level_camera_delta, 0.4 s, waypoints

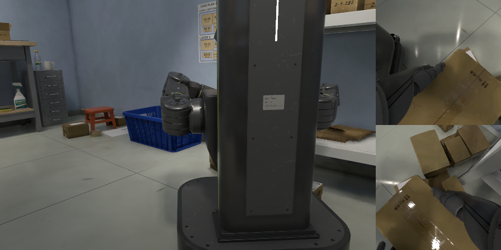R 276 377 1306, -59 64 -49, 31 74 59, 22, tips 58 74 73, 26 105 95, 5 112 101, -17 105 96, -37 88 83. L 221 387 1245, 38 70 60, 60 -68 42, 22, tips 57 -74 73, 26 -105 94, 5 -112 100, -17 -105 96, -38 -89 83. Base. Camera 673, -1 22 97, 100 3 0

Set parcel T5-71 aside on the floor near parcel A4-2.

R506499494497493504485t500500500i499492504m500494503r501492504l501494504 L518496501501492501485t500500500i499511505m499500500r501503501l503510504
